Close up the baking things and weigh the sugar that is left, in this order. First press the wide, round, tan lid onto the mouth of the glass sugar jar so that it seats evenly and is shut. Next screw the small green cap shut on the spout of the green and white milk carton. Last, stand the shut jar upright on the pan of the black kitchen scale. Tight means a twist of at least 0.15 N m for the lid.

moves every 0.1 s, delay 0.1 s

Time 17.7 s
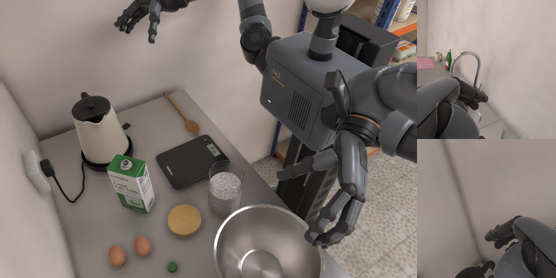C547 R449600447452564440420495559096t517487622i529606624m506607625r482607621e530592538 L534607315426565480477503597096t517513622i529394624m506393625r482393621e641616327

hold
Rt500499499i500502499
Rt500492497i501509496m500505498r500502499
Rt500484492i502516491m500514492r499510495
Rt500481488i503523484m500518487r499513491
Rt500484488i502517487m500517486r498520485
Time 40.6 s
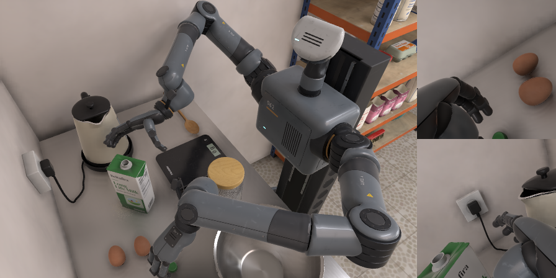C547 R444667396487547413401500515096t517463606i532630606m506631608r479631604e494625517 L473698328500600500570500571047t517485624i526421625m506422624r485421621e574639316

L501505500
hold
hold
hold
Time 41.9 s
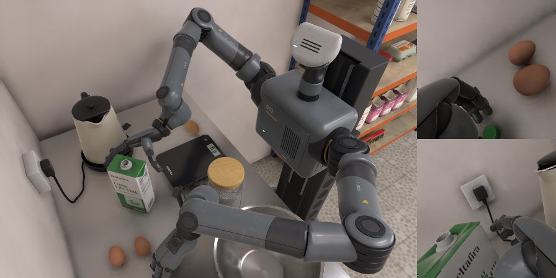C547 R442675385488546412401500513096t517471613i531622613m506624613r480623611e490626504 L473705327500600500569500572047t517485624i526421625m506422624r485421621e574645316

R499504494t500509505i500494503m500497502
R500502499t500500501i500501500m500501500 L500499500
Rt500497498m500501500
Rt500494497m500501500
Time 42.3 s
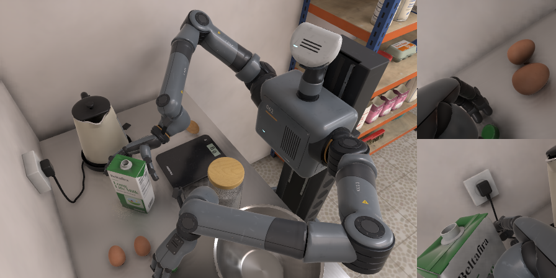C547 R442677381488546412401500514096t517477617i530618615m506622615r480622611e488625500 L473706327500600500569500572047t517485624i526421625m506422624r485421621e574645316

hold
L500501500
R500500500500500499500 L500502500
L500503500
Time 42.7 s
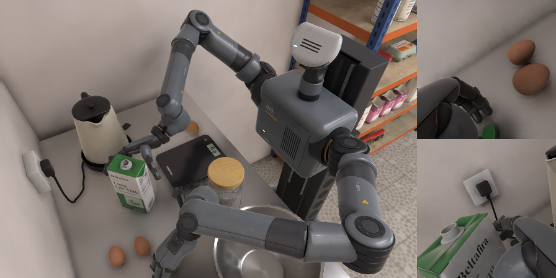C547 R442677381488546412401500514096t517471614i531621614m506623615r480622611e488625500 L473705327500600500569500572047t517485624i526421625m506422624r485421621e574645316

hold
hold
hold
L501501500
L500502500
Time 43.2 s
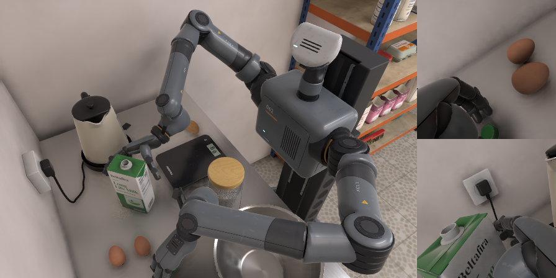C547 R442677381488546412401501514096t517471614i531621614m506623615r480622611e488625500 L473706327500600500569500572047t517485624i526421625m506422624r485421621e574645316

L500502500
L500502500
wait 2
L501501498t500495500i500505500m500505500r500505500
L501501497
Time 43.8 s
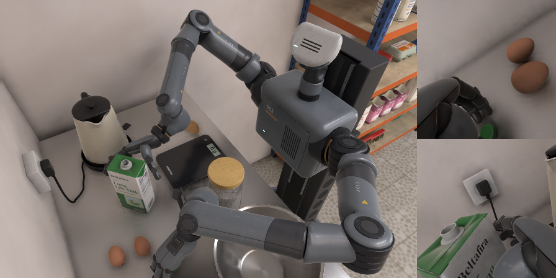C547 R442677381488546412401501514096t517471614i531621614m506623615r480622611e488625500 L473707327500600500569500572047t517485624i526421625m506422624r485421621e574645316

L501501497t500495500i500505500m500505500r500505500
Lt500495500i500505500m500505500r500505500
Lt500495500i500505500m500505500r500505500
Lt499495500i500505500m500505500r500505500
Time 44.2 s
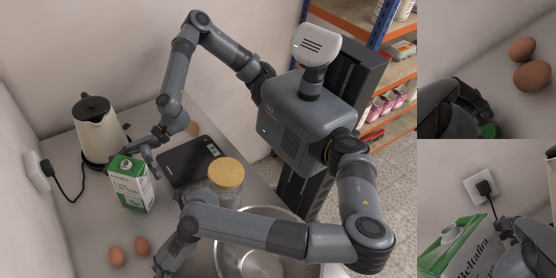C547 R442677381488546412401501514096t517471614i531621614m506623615r480622611e488625500 L474707326500600500570500572037t517482624i526428625m506428624r485427621e575645315

Lt500494499i500505500m500505500r500505500
L500501499t500493499i500505500m500505500r500505500
Lt500494500i499505500m500505500r500505500
Lt500495500i499505500m500505500r500505500
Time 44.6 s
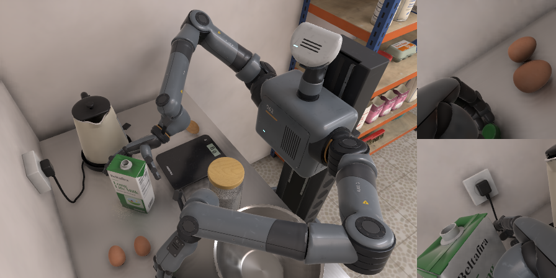C547 R442677381488546412401501514096t517471614i531621614m506623615r480622611e488625500 L474707326500600500569500572024t517475623i525435625m506435624r486434621e575645315

Lt500501500i499506500m500505500r500505500
Lt500496499i500502499m500500499r500505500
Lt501491498i500503498m500500499
Lt501485497i500505498m500501499
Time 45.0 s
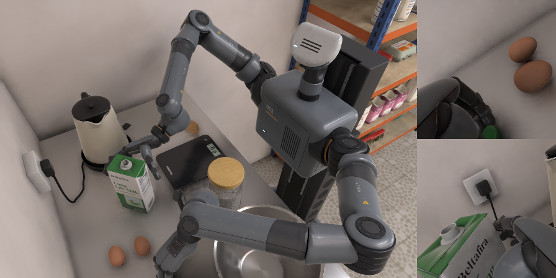C547 R442677381488546412401501514096t517471614i531621614m506623615r480622611e488625500 L474707326500600500569500572022t517476624i525437625m506437624r486440621e575645315

Rt500503501i500496502m500497502r500497502 L500499500t501487497
Rt500509504i499491506m500491506r501491506 L500491500t501488497i499507498m500504499r500501500
Rt500512506i499488508m500487508r501488508 L499480501i499508498m500505498
Ri499489507m500487507r501488507 L497466505500497500500t501493499i499506499r500501500
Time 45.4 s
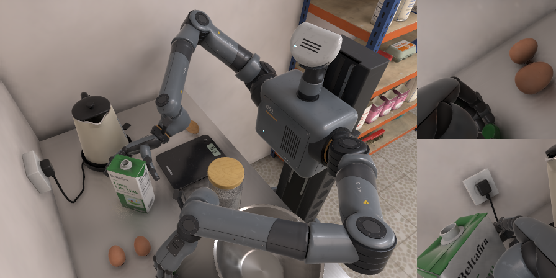C547 R442677381488546412401501514096t517476616i530616618m506617619r481617615e488625500 L474704326500600500569500572019t517472623i525436625m506436625r486442621e575645315

Rt500501501i499488506m500488504r501488504 L495455510500494500500
Rt500489494i499487503m500488502r501488502 L493450514500493500500t501492498m500504499
Ri499489502m500489501r501490501 L491449516500492500500
Ri500504498m500488500r501488500 L490448516500491499500t502489497i500506498
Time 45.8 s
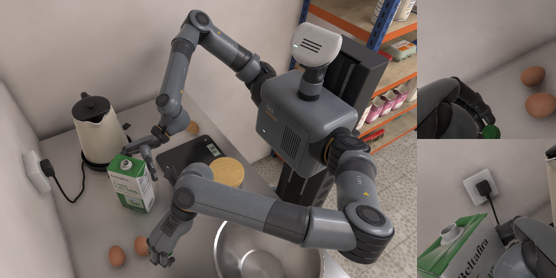C547 R442677381488546412401501514096t517478618i529602625m506603624r482603621e488625500 L472688330500600500564500577020t516474624i525437625m506437624r486442621e572639318

Rt500504502i500499501m500501500r500495500 L490448517500490499500t502490498
Rt500518508i499490502m500499500r500498500 L488451521500490500500
Rt500531511i498478503m500494500 L486454525500490500500t501492498i500505498
Rt500538509i498476501m500489500 L483458530499490500500t501491498i500506498
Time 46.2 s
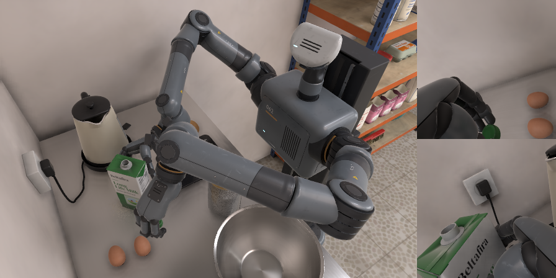C547 R442677381488546412401501514096t516481619i528595626m506596625r483594621e488625500 L466663339500600501551499586020t517473624i525437625m506437625r486443621e562630326

Ri498478501 L479465535499489500500t501489497m500504498
Rt502530502i498479499m500490499r500499500 L476476540500489500500t501488497i499507498
Rt502526499i498479494m500484498r501493500 L473485544500490500500
Rt501518497m500482498r501488500 L472493546499491500500
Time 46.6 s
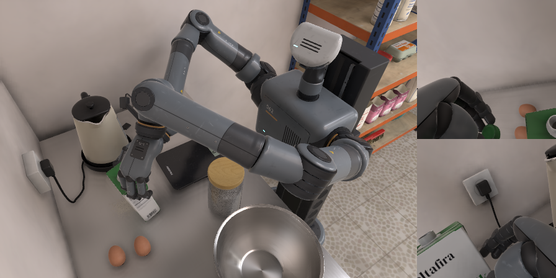C547 R442677381488546412401501514050t516514626i526575627m506585625r483594621e488625500 L458650352500600501538499593019t517473623i525437625m506437624r486443621e548623343

Rt500503498i500492497m500488499r501484500 L472499547499491500500
Rt501507495i499485498m500480499r502483500 L474504543500491501500
Rt500498498i499490501m500486501r502483500 L477507537500493501500
Rt500493500i499495502m500491501r502483500 L487511522500496501500
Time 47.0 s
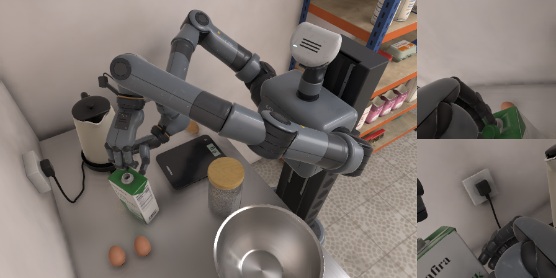C547 R442677381488546412401501514014t517529623i524557623m506561623r485574621e488625500 L444649374501600500523499597019t517473623i525437625m506437624r486443621e533624369

Rt500493501i500498501m500497501r502483500 L496513507
Rt500501501i501510501m500509501r501494500 L500509497
Rt500498501i502518500m500515500r499509499
Rt500492501i503527499m500515500r498518500
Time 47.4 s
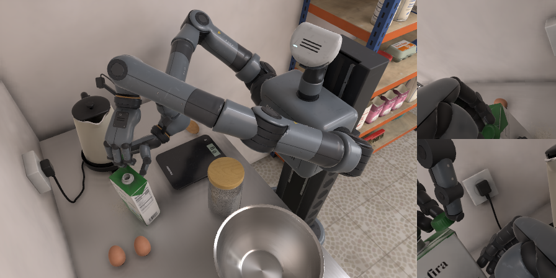C547 R442677381488546412401501514019t517524623i525559624m506560625r486558621e488625500 L442653377500600500521500598019t517473623i525437625m506437624r486443621e530627377

Rt500483500i502524499m500516500r498521500
Rt500478499i502518500m500519500r498521500
Rt500479498i501510501m500517500
Rt501484498m500511500r499509500
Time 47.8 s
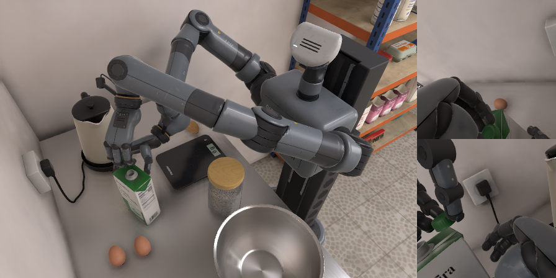C547 R442677381488546412401501514064t516505624i527588624m506583625r484584621e488625500 L442653377500600500521500598019t517473623i525437625m506437624r486443621e530627376

Rt500496499
R500499502t500501501i500503500m500505500r500505500 L501500500
R501497506t500499501i501509500m500510500r499510500 L502500498
R502494510t500494500i501512500m500514500r499514500 L505499494
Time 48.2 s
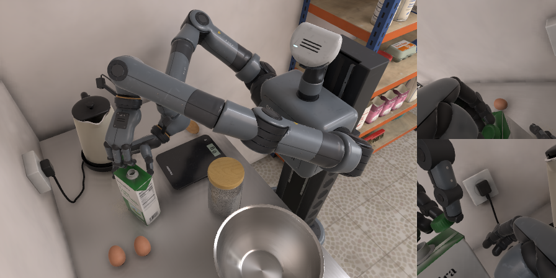C547 R442677382488546412401501514079t517496623i528592625m506592625r483592621e488625500 L442653377500600500521500598019t517473623i525437625m506437624r486443621e530627376

R503491515t500487497i502515497m500517498r498516498 L507499491
R504489519t500484493i502516493m500517494r499515495 L508499489
R503489521t500481492i502515492m500517491r499514492 L509499488
R502489520t500485492i502514491m500513492r498514490 L509499489
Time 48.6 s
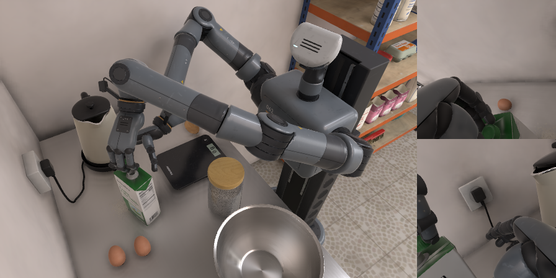C547 R443673389488546412401501514096t517482619i530611621m506613621r482612618e491626507 L445653373500600500521500598019t517473623i525437625m506437624r486443621e532626370

R502491516i501509493m500509494r499511493 L507499491
R502493511 L505499493
R501497506t500499498i500502498 L502500496
Lt503489497m500505498
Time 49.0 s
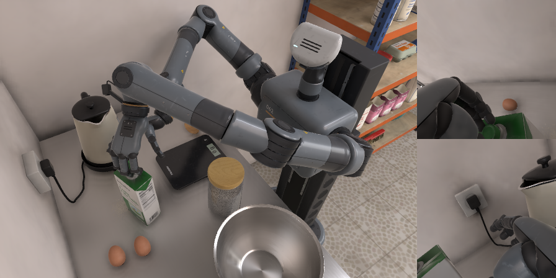C547 R444670395488547412401501514096t517469612i531622613m506624614r480624610e494628516 L448653370500600500521500598019t517473623i525437625m506437624r486443621e535625364

L500500500
hold
Lt501492499i500505499m500503499
L499500499
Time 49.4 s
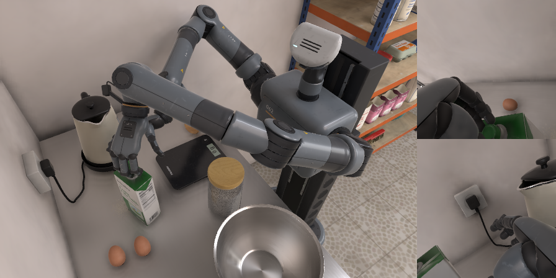C547 R444670395488547412401501514096t516469611i531623612m506625613r480625610e494628516 L448653369500600500521500598019t518473623i525437625m506437624r486443621e535625363

L498502497
L498503497
L499502497
hold
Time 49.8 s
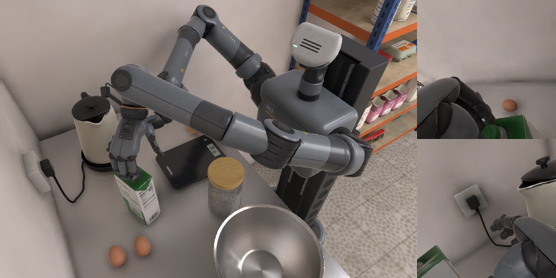C547 R444670395488547412401501514096t516469611i531623612m506625613r480625610e494628516 L447654368500600500521500598020t518473624i525437625m506437624r486443621e534625363

hold
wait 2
L500501500
hold
L500501500t500492498
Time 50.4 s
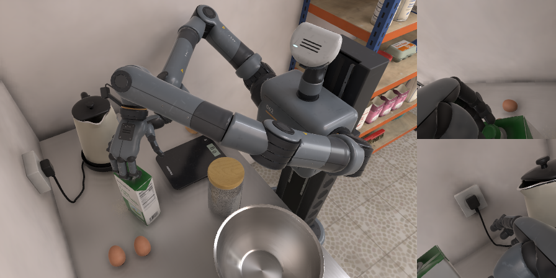C547 R444670395488547412401501514096t516469611i531623612m506625613r480625610e494628516 L447654368500600500521500598020t518473624i525437625m506437624r486443621e534625363

L501501500
L501502500
hold
L500501500
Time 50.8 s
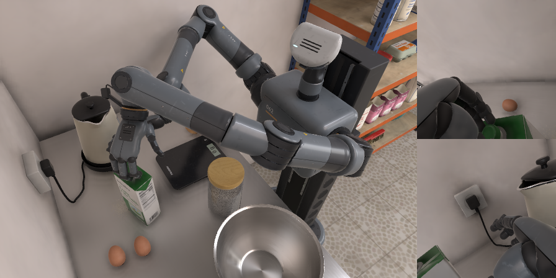C547 R444670395488547412401501514096t516469611i531623612m506625613r480625610e494628516 L447655368500600500521500598020t517474624i525437625m506437624r486443621e535625363

L500501500
hold
hold
hold
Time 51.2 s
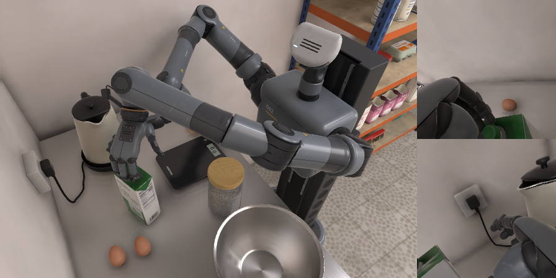C547 R444670395488547412401501514096t516469611i531623612m506625613r480625610e494628516 L447655368500600500521500598020t517474624i525437625m506437624r486443621e534626362

L500500500
L500502500
L500503500
L500503500
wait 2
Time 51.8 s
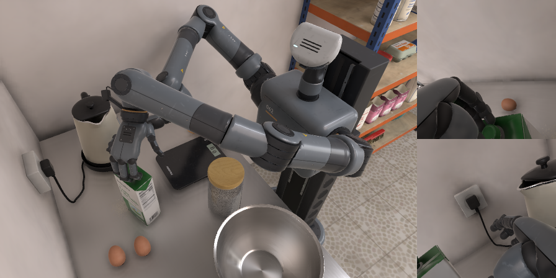C547 R444670395488547412401501514096t516469611i531623612m506625613r480625610e494628516 L447656368500600500521500598020t517474624i525437625m506437624r486443621e534626362

hold
hold
L500501500
hold
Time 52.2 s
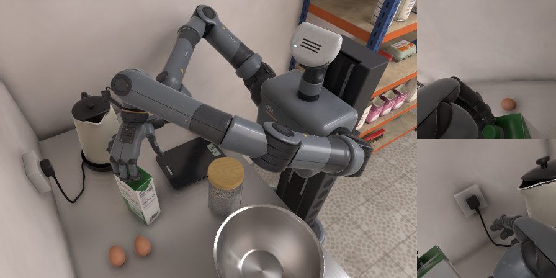C547 R444670395488547412401501514096t516469611i531623612m506625613r480625610e494628516 L447656368500600500521500598020t517473624i525437625m506437624r486443621e534626362

L500502500
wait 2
L500502500500502500500t500489497i500506498
L500502500500515500500t501485496i499509497m500505499
L500501500500530500500t501484496
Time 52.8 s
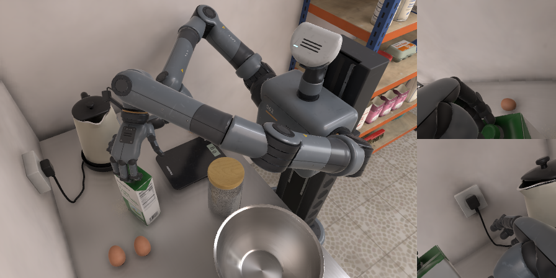C547 R444670395488547412401501514096t516469611i531623612m506625613r480625610e494628516 L447657368500600500522500598019t517473624i525437625m506437624r486443621e535626361

L500501500500542500500m500506498
L500501500500549500500
L500501500501552500500
L500501500501551500500
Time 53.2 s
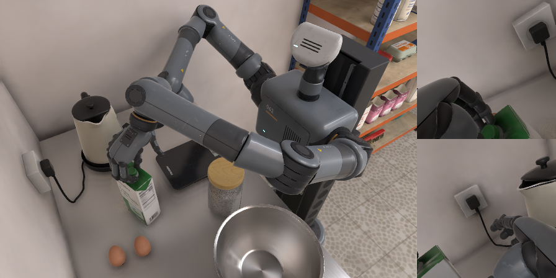C547 R444670395488546412401501514096t516469611i531623612m506625613r480625610e494628517 L447657369500600500565500576019t516473623i525437625m506437625r486443621e542627346

L500501499501546500500
R500500500 L500501499501538500500
L500501499500522500500
L500501499500508500500
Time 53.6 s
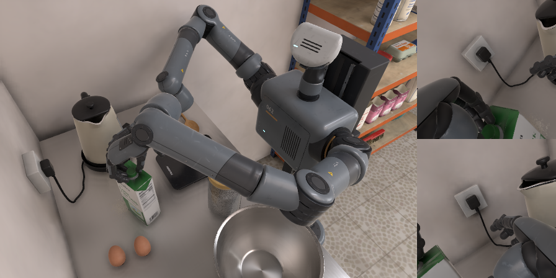C547 R444670395488547412401501514096t516469611i531623612m506625613r480625610e494628516 L447657369500600500599500510019t516473623i525437625m506437625r486443621e547635335

hold
L500500500501500500500
Lt501488497i500507498m500504498
Lt500496499i500502499m500501499
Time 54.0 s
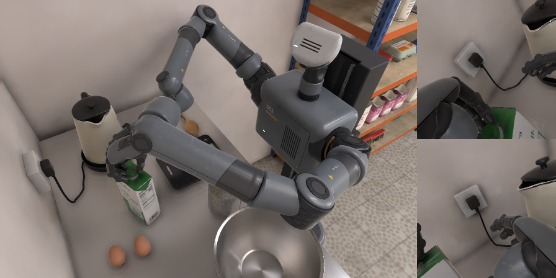C547 R444670395488546412401501514096t516469611i531623612m506625613r480625610e494628516 L447657369500600500600500503019t516473623i525437625m506437625r486443621e548636334

Lt500501500i500499500m500499500r500499500
Lt500501500i500499500m500499500r500498500
Lt500502500i500498500m500498500r500497500
Lt500502500i500498500m500497500r500497500
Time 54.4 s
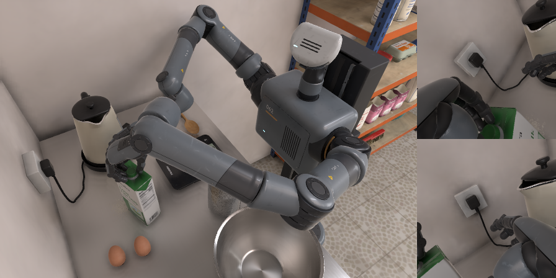C547 R444670395488547412401501514096t516469611i531623612m506625613r480625610e494628516 L447657369500600500600500503022t516475624i525436625m506436624r486442621e548637334

Lt500505500i501493500m500494500r499493500
Lt500510500i501489500m500489500r499487500
Lt500514500i501485500m500485500r498483500
Lt500516500i502483500m500483500r498480500
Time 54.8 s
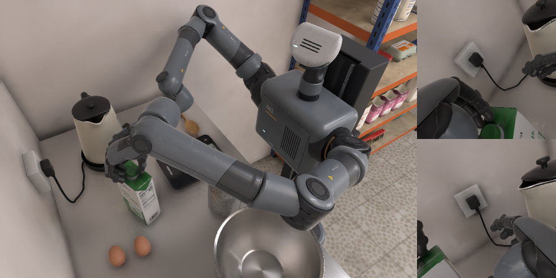C547 R444670395488547412401501514096t516469611i531623612m506625613r480625610e494628516 L447657369500600500600500503034t516480624i526429625m506429624r486434621e548637334

Lt500517500i502483500m500483500r499483501
Lt500516500i502484500m500484500r498481500
Lt500510500m500489500r499486500
Lr499492499
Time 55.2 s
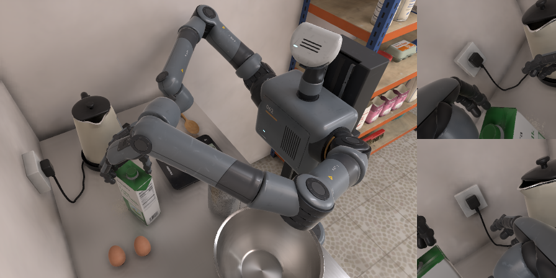C547 R444670395488547412401501514096t516469611i531623612m506625613r480625610e494628516 L447657369500600500600500503076t516501624i528407625m506407625r484410622e548637334

hold
Li500499500
hold
L500499500500496500500
L500499500500491500500
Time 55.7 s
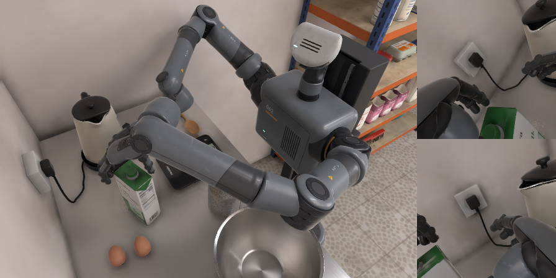C547 R444670395488547412401501514096t516469611i531623612m506625613r480625610e494628516 L447657369500600500600500503086t516505624i528402625m506402625r483402621e548637334

L500499501500486500500
L500499501500483500500
L500500500500481500500
L499500500499481500500
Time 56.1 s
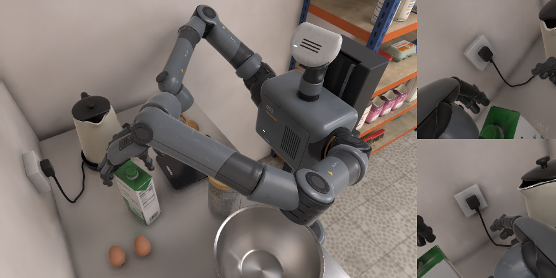C547 R444670395488547412401501514096t516469611i531623612m506625613r480625610e494628516 L447657369500600501598500522086t516505624i528402625m506402625r483402621e547634336

L499500500499481500500
L500499500500481500500
L500499500500481500500
L500499500500482500500
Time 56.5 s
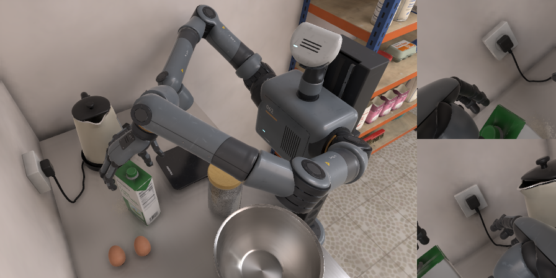C547 R444670395488547412401501514096t516469611i531623612m506625613r480625610e494628516 L447657369500600500589500546086t516505624i528402625m506402625r483402621e545629340

L499499501500482500500
L499501501500482500500
L500506501499485500500
L500513500499490500500
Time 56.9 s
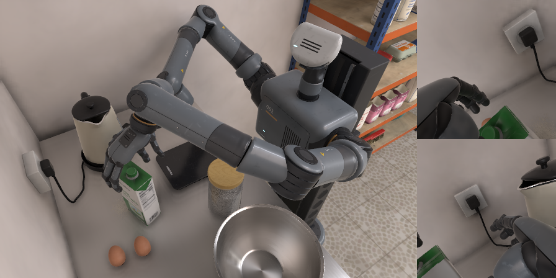C547 R444670395488547412401501514096t516469611i531623612m506625613r480625610e494628516 L447657369500600501570499571086t516505624i528402625m506402625r483402621e542627346

L500518500500495500500
L500521499
L500518499
L500513500
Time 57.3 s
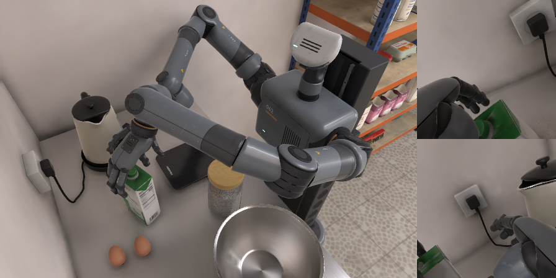C547 R444670395488547412401501514096t516469611i531623612m506625613r480625610e494628516 L447664369500600501563500578086t516505624i528402625m506402625r483402621e541629347

L501507501
hold
hold
hold
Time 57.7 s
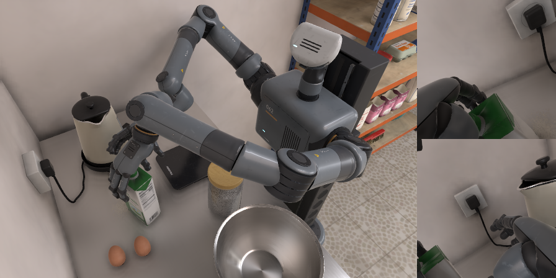C547 R444670395488547412401501514096t516469611i531623612m506625613r480625610e494628516 L447668369500600501563500578086t516505624i528402625m506402625r483402621e541630346

Lt501495500i500505500m500506500r501506500
L500500500t501490500i499511500m500511500r501511500
Lt500490500i499511500m500512500r501512500
Lt500490500i499511500m500512500r501512500
Lt500490500i499511500m500512500r501512500
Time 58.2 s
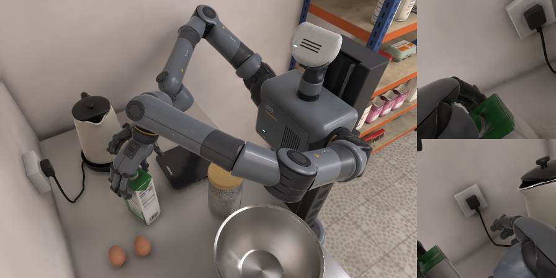C547 R444670395488547412401501514096t516469611i531623612m506625613r480625610e494628516 L447668369500600501563499578065t517495624i527413625m506413625r484414621e541630346

Lt500491500i499511500m500512500r501512500
Lt500498500i500501500m500501500r500501500
Lt501484499i500505499m500501499r500501500
Lt502470496i499510498m500504498r500503499
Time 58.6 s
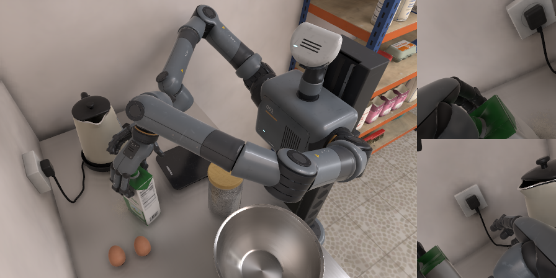C547 R444670395488547412401501514096t516469611i531623612m506625613r480625610e494628516 L447668369500600501563500578057t517493624i527420625m506420625r485421621e541630346

Lt502468495i499515498m500508498r500504499
L500498500t502467494i499519497m500512498
L500495500t502468493m500513498
L499492502500497500500
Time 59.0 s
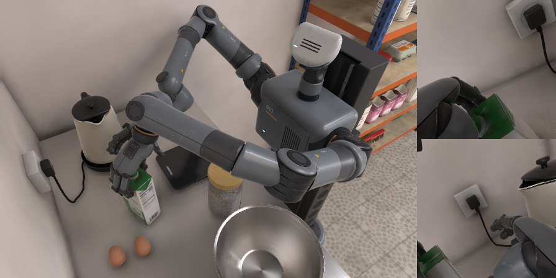C547 R444670395488547412401501514096t516469611i531623612m506625613r480625610e494628516 L447668369500600501563499578053t517489624i527420625m506419625r484420621e541630346

L498490506500492500500
L497492510499487500500
L496493512499484500500
L494496512499482500500
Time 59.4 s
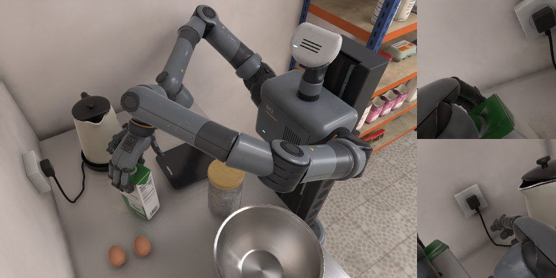C547 R444670395488547412401501514096t516469611i531623612m506625613r480625610e494628516 L445665372500600501551499586053t517489624i527420625m506419625r484420621e538629351

L494497512500482500500
L495499512500482500500
L495498512499482500500
L496500510499486500500
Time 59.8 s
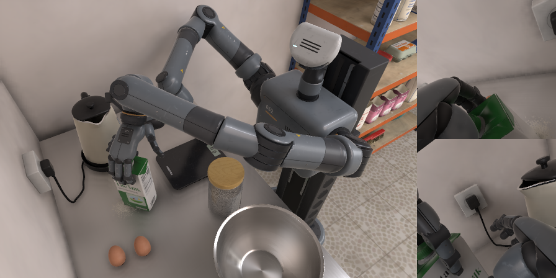C547 R444670395488547412401501514096t516469611i531623612m506625613r480625610e494628516 L442665377500600501526499597053t517489624i527420625m506419625r484420621e532629365

L498502506499493500500
L501503501
hold
L501498499500500501500
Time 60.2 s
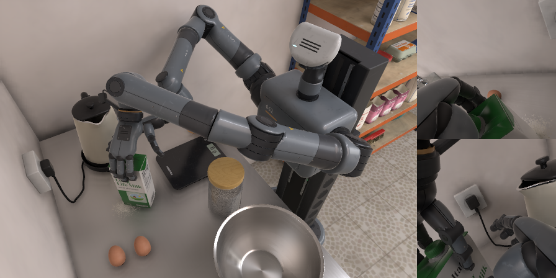C547 R444670395488547412401501514096t516469611i531623612m506625613r480625610e494628516 L441666379501600500517500599053t517489624i527420625m506419625r484420621e529631374

hold
L501498501500500500500
hold
hold
